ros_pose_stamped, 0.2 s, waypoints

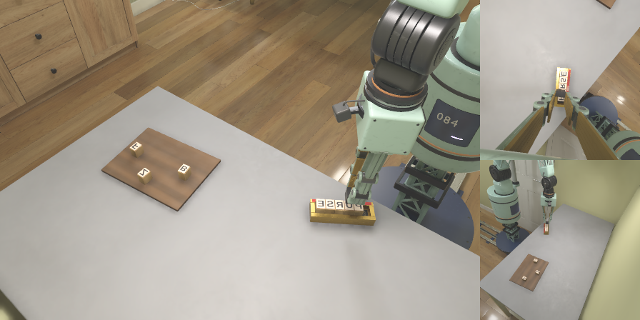R 601 -78 108, 2 -2 -100, -86 -50 0, 25. Base. Camera 1120 47 730, -52 -43 -74, -62 78 -2
pose: {position: {x: 0.6008, y: -0.0777, z: 0.1082}, orientation: {x: 0.867, y: -0.498, z: 0.012, w: 0.005}}
gripper: {position: 0.0246}
base: {forward: 0.0000, left: 0.0000, turn_left: 0.000}

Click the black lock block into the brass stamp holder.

pose: {position: {x: 0.5757, y: -0.0507, z: 0.0987}, orientation: {x: 0.879, y: -0.477, z: 0.001, w: 0.000}}
gripper: {position: 0.0118}
base: {forward: -0.0001, left: 0.0000, turn_left: 0.000}
